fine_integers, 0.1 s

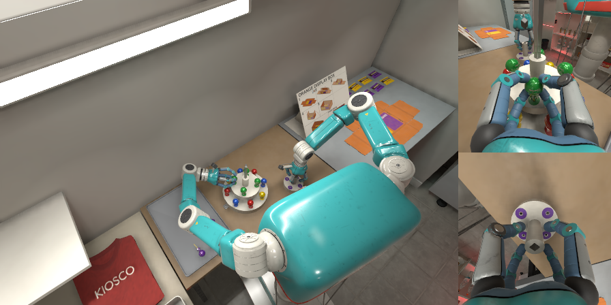R 345 -167 77, 0 0 -100, 44 -90 0, 44, tips 0 -28 123, 29 0 123, 0 28 123, -28 0 123. L 452 126 131, -47 -85 -22, -69 21 69, 24, tips 0 18 123, 19 0 123, 0 -20 122, -18 0 122. Base. Camera -134 410 1163, 56 -26 -79, -45 -89 -3
34455,-16668,7679,-30585,-7151,-28,4355,0,-2848,12311,2862,0,12301,0,2847,12300,-2844,0,12294,45172,12562,13078,14339,-10806,1980,2407,0,1783,12269,1907,0,12299,0,-1964,12239,-1834,0,12248,0,0,0

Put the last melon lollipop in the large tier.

34460,-16661,7676,-30585,-7153,-24,3468,0,-2348,12311,2362,0,12301,0,2347,12300,-2444,0,12294,45149,12651,13032,14360,-10804,1962,980,0,1483,12169,1407,0,12099,0,-1464,12039,-1334,0,12048,11,2,0
